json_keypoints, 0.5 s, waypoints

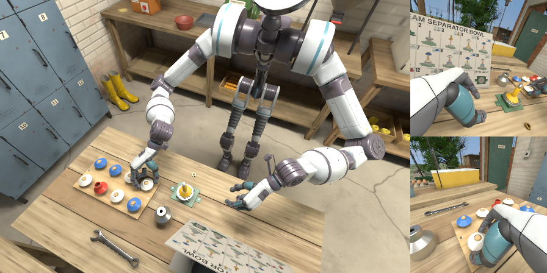R 757 -295 36, 42 34 -84, 66 -75 3, 34, tips 21 20 153, 22 95 155, 9 54 84. L 679 81 93, -1 -70 -71, -100 1 0, 19, tips 21 -30 153, 22 -85 155, 9 -54 93. Base. Camera 1013 90 899, -56 -23 -79, -40 92 2
{"right": {"points": [706.3, -336.2, 137.0, 738.9, -275.1, 35.4, 774.9, -315.7, 37.0], "thumb": [21.1, 20.0, 152.8], "index": [21.7, 95.1, 154.6], "middle": [8.8, 54.2, 84.1]}, "left": {"points": [680.4, 164.7, 178.9, 659.6, 80.8, 93.4, 698.7, 80.3, 93.3], "thumb": [21.1, -30.3, 153.2], "index": [22.4, -85.4, 154.9], "middle": [8.8, -54.3, 92.7]}, "base": [0.0, 0.0, 0.000]}

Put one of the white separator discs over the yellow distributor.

{"right": {"points": [704.7, -324.8, 195.2, 741.6, -268.7, 93.8, 768.0, -297.6, 95.1], "thumb": [21.3, 23.7, 152.4], "index": [22.3, 90.1, 154.3], "middle": [8.8, 54.1, 84.5]}, "left": {"points": [680.1, 164.4, 178.9, 659.3, 80.5, 93.4, 698.5, 80.0, 93.3], "thumb": [21.2, -30.2, 153.2], "index": [22.2, -85.2, 154.8], "middle": [8.8, -54.2, 92.8]}}
